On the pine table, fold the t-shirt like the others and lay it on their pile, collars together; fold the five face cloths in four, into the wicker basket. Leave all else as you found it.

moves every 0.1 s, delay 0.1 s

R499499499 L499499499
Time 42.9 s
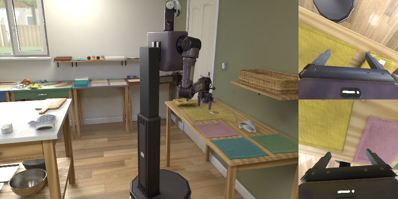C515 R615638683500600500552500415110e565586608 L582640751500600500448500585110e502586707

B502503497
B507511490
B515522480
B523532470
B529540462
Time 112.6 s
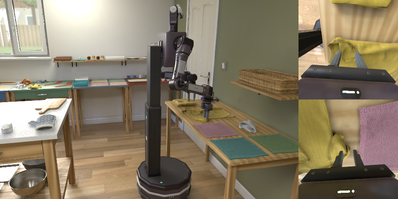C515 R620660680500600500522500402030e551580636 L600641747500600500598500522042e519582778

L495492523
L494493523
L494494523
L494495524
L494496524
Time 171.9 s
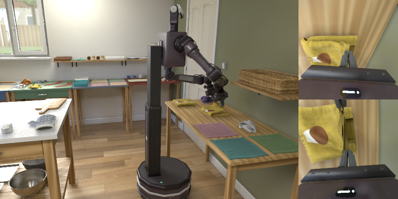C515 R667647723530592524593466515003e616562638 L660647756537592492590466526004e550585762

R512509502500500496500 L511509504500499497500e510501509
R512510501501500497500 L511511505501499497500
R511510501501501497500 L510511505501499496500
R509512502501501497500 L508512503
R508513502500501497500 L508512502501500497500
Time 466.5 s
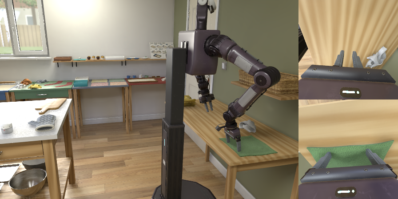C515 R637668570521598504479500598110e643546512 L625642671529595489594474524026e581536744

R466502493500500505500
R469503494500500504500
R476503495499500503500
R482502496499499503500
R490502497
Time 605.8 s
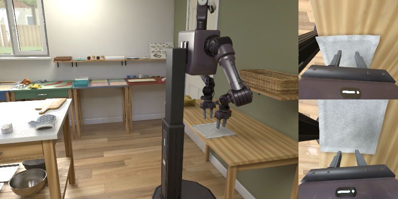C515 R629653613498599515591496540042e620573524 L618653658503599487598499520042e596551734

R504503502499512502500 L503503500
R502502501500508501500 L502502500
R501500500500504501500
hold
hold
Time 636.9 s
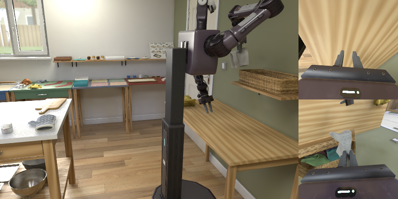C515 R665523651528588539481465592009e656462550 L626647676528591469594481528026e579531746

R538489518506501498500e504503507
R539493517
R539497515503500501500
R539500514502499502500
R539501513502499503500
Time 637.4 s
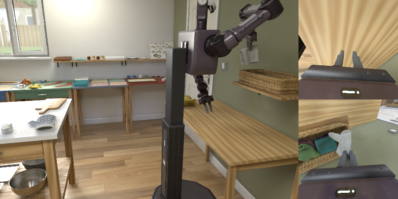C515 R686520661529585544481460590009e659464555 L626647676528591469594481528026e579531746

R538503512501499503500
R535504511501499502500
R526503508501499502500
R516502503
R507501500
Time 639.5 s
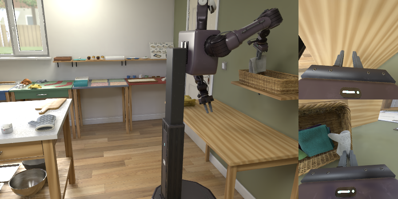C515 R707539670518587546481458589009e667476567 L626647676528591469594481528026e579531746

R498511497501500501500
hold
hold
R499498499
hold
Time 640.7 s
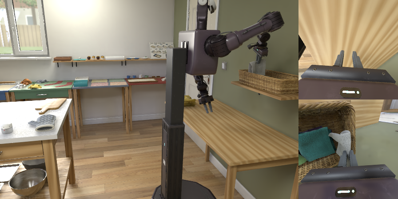C515 R707545669516587546482456588009e669479566 L626647676528591469594481528026e579531746

R501508488502500500500
R502507485502500501500
R502506483503500501500
R502505482
R502505482502500500500
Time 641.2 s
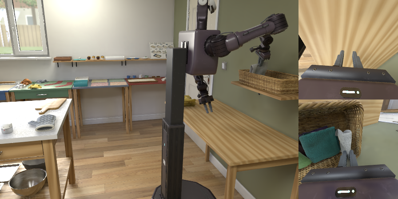C515 R709550662515585550482453586009e670482558 L626647676528591469594481528026e579531746

R502506483503500501500
R502506483503500501500
R503506483503500501500
R502507483503500500500
R502507484503500500500e498505485
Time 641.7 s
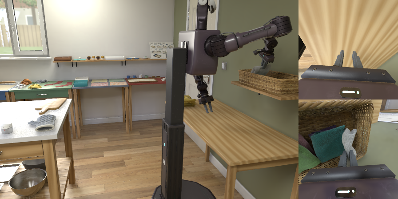C515 R710553654514583554482449584009e670486548 L626647676528591469594481528026e579531746

R502506485503500501500
R501503488
R500503492501500500500
R499501496501500500500
R499500498
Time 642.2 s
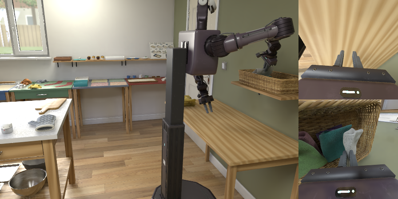C515 R712556648514581556482446582009e669488541 L626647676528591469594481528026e579531746

hold
hold
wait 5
R500501496501500500500
R500504492502500500500
R501508488504500501500
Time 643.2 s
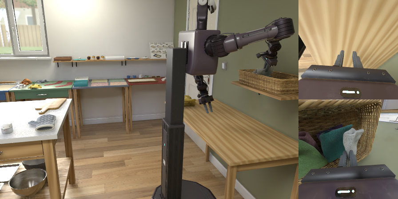C515 R712557647514581557482445582009e669489540 L626647676528591469594481528026e579531746

R502510486504500501500
R501511486505500501500
R501512487505501501500
R501513488506501501500
R501513490506500501500
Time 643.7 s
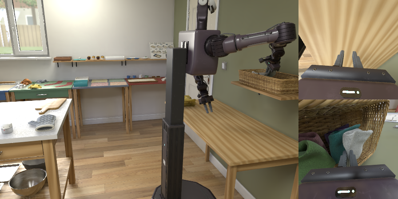C515 R713563641513576563484439577009e667495532 L626647676528591469594481528026e579531746

R500510492505500501500
R500507494504500501500
R499504496
hold
hold
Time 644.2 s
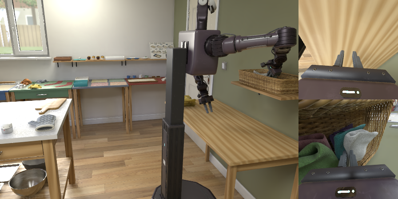C515 R714567638512572568485433573009e666500527 L626647676528591469594481528026e579531746

hold
hold
R500499500
hold
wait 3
R503499498
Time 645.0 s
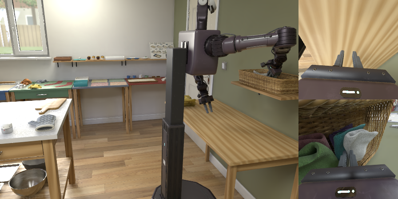C515 R714567638512572568485433573009e666500527 L626647676528591469594481528026e579531746

R507499497
R509500496
R509500496
R505500498
R502499499
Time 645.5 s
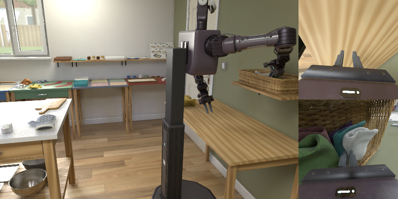C515 R718568637511572568485433573009e666500528 L626647676528591469594481528026e579531746

hold
hold
hold
hold
R499500499500500500519
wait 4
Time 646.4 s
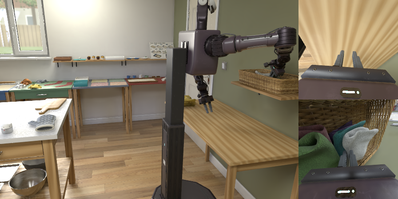C515 R718568637511572568485433573010e667500529 L626647676528591469594481528026e579531746

hold
hold
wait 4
R499497494
R499494489
R498491484
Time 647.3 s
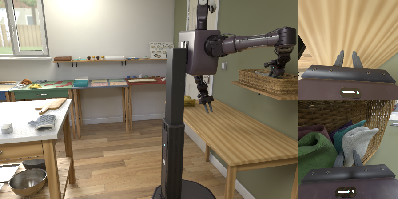C515 R718567636511572568485433573028e666500528 L626647676528591469594481528026e579531746

R497488481
R497485483499500500500e493490492
R496482489497500499500
R495481495494500498500
R495480498492500498500
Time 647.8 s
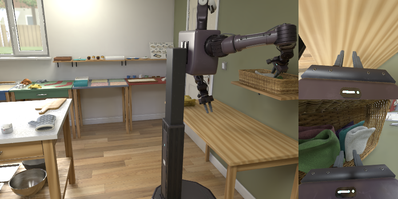C515 R718560628512573567484435574028e662496523 L626647676528591469594481528026e579531746

R495479500492500498500
R495477502492500498500
R494477503492501498500
R494477505492501498500
R495482505494500498500
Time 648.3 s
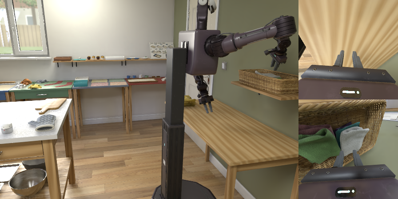C515 R715549629515582555483447583028e662487527 L626647676528591469594481528026e579531746

R497487504496500499500
R498494502
hold
hold
hold
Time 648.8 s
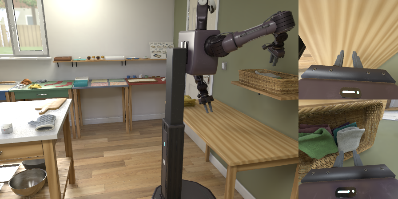C515 R714543631517585550482453587028e663482532 L626647676528591469594481528026e579531746

hold
hold
R492499502499500497500
R484500505497501495500
R473500509495502493500
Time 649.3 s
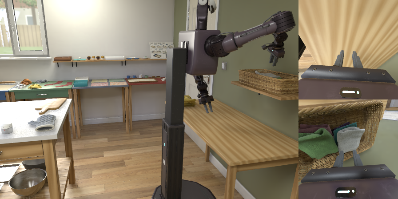C515 R713543632518585549481454587028e662482532 L626647676528591469594481528026e579531746

R465500513494503490500e498484513
R461499516493503488500
R461500515492503489500
R461500515493503489500
R462500515493503489500
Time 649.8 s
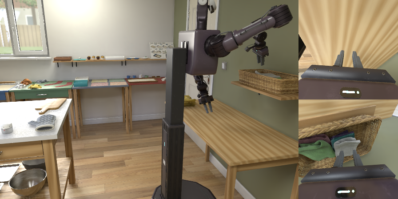C515 R695543639536585537479468592028e662473540 L626647676528591469594481528026e579531746

R462500514493503489500
R463500513493503489500e489475552
R470499510494502492500e483475544
R479499506496501495500e481479530
R490500501e488489515
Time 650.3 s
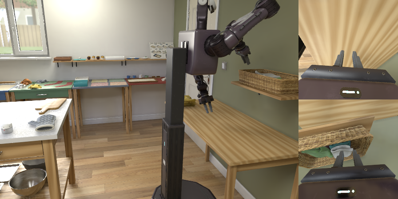C515 R676544647554580525479485597028e657460564 L626647676528591469594481528026e579531746

R498500498500500499500
hold
hold
R492500495499500503540 L499497501500500500540
R484502490499499507540 L498495502500500500540
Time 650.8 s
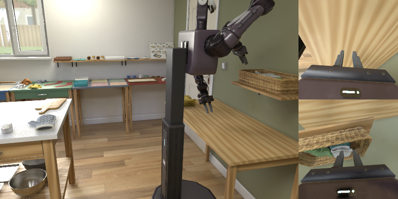C515 R674544648556579523479486597028e653457568 L626647676528591469594481528026e579531746

R476505483498498511540 L497492503500500500540
R472510477497498514540 L497489503500500500540
R473514475497498515540 L498489503500501500540
R475517477496498514540 L499490504500500500540
R478520479496499513540 L499490503500500500540
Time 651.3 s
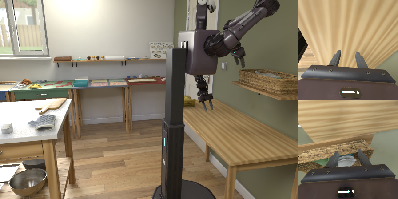C515 R662548639538590521479486597066e657461558 L625642678528591468594481528053e576527747

R480524482496499512540e509513491 L499491504500500500540
R482530483496498511534e510514495 L498491504500500499528
R485532484496498510500 L498492503
R489526487497499508500 L498494501
R494518491498500506500 L499496500
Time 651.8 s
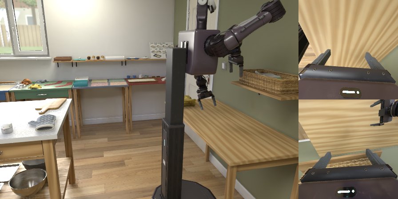C515 R652563630516598514479489597110e662468554 L625638681528590468594480528110e571523747

R497509495
hold
L499499499
hold
hold
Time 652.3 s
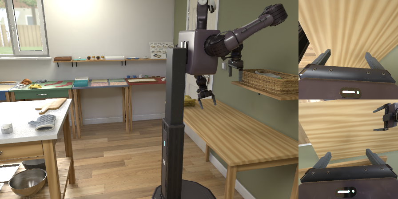C515 R651568628511599513479490597110e664472553 L625637681528590468594480528110e571522748

hold
hold
R499500499
hold
hold
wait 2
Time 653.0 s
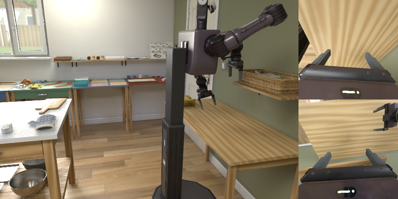C515 R651568628511599513479490597110e664472554 L625637681528590468594480528110e571522748

hold
hold
hold
hold
hold
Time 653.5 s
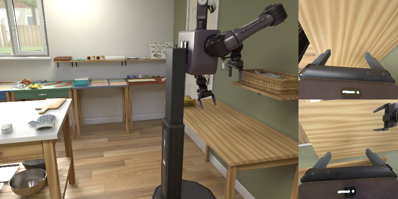C515 R651568628511599513479490597110e664472554 L625637681528590468594480528110e571522748

done
